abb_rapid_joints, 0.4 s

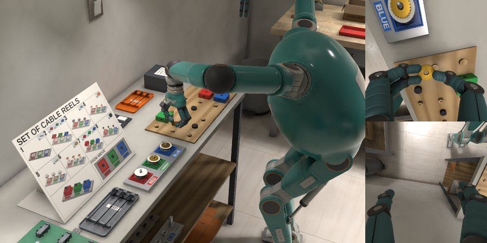R joints -61 99 115 97 110 -115 -75, 334 -508 275, 0 0 -100, 0 100 0, 126, tips 0 -75 146, 12 74 147, -12 74 147. L joints 130 82 -107 113 -76 71 25, 480 265 57, 0 -1 -100, 89 -45 0, 19, tips 0 20 130, 12 -16 131, -12 -15 131. Torso joints 375. Base. Camera 58 1808 1058, 21 -82 -53, -97 -25 0
T_ROB_R: MoveAbsJ [-60.8,98.6,115.2,97.0,110.1,-115.0,-75.4], vmax, fine, tool0;
T_ROB_R: g_MoveTo 126.1;
T_ROB_R: Set_thumb [0.0,-74.9,145.6];
T_ROB_R: Set_index [11.5,73.6,146.7];
T_ROB_R: Set_middle [-11.5,73.6,146.7];
T_ROB_L: MoveAbsJ [130.5,82.5,-107.2,112.7,-76.5,71.3,25.1], vmax, fine, tool0;
T_ROB_L: g_MoveTo 18.5;
T_ROB_L: Set_thumb [0.0,19.8,129.9];
T_ROB_L: Set_index [11.5,-16.2,130.8];
T_ROB_L: Set_middle [-11.5,-15.4,130.5];
Set_torso [374.9];
Set_base [0.0,0.0,0.0];

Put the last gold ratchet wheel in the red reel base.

T_ROB_L: MoveAbsJ [127.0,91.6,-107.0,104.7,-76.7,73.7,8.3], vmax, fine, tool0;
T_ROB_L: g_MoveTo 3.8;
T_ROB_L: Set_thumb [0.0,13.9,126.8];
T_ROB_L: Set_index [11.5,-11.8,129.1];
T_ROB_L: Set_middle [-11.5,-11.6,129.2];
Set_base [-0.1,0.1,0.0];
